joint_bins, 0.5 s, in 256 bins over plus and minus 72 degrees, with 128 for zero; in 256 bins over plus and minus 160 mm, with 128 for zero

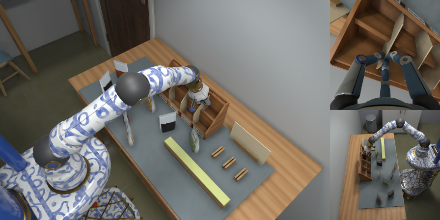R joints 26 51 29 80 -41 33 -67, 708 -89 164, 40 -5 -91, 8 100 -3, 0, tips 0 -9 146, 5 4 146, -5 4 146. Torso joints 565. Base. Camera 65 -529 1078, 41 45 -79, 74 -67 0

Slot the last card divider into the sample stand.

129 126 129 129 129 128 128 14 128 105 141 155 144 148 103 143 147 128 128 128 128
